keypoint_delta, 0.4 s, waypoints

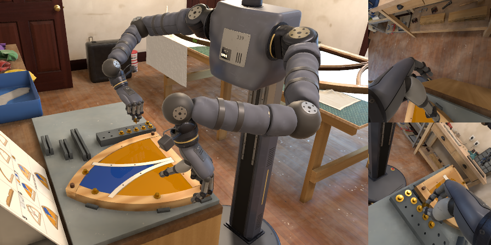R -175 656 1245, 3 100 -2, 79 -3 -61, 1, tips 15 35 124, 16 57 125, 6 45 63, -10 43 56, -22 42 51. L 23 560 675, -33 94 10, -90 -34 29, 84, tips 3 26 116, 21 -73 126, 2 -74 126, -10 -40 67, -22 -39 60. Base. Camera 761, 2 47 88, 100 -3 0

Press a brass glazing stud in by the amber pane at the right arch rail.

R468502398505501498492501497t502511497i502489496m500500501r500500500l501500500 L500500499503503499495499502t499500500i500500500m500500500r500500500l500500499 B500500500
